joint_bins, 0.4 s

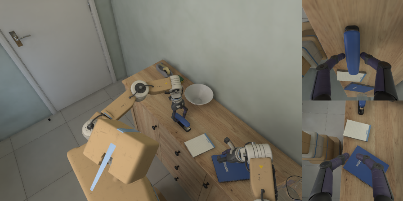R joints 107 23 -97 74 -67 31 149, 484 -103 166, 0 50 -87, 100 0 0, 16, tips 0 -16 146, 0 16 146. L joints 100 17 -119 44 -68 37 -58, 529 252 48, -1 -26 -97, 100 0 -1, 38, tips 0 28 146, 0 -27 146. Torso joints 434. Camera -1 -316 1131, 33 57 -76, 81 -58 -8

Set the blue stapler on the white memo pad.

128 128 128 128 128 128 128 31 128 128 128 128 128 128 128 128 128 128 128 128 128 30 128 113 124 128 148 122 128
